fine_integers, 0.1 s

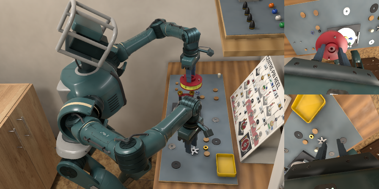R 445 -177 104, 0 0 -100, -51 -86 0, 33. L 445 170 196, -1 -1 -100, -35 -94 1, 42. Base. Camera 452 -965 976, -17 78 -60, 99 13 -11
44547,-17670,10387,-30306,8230,-59,3279,44479,17030,19600,30830,-5623,-66,4168,0,0,0

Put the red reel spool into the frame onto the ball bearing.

44546,-17688,10372,-30299,8228,-60,3279,43063,12495,20800,31254,-2232,-52,3309,-17,-21,0
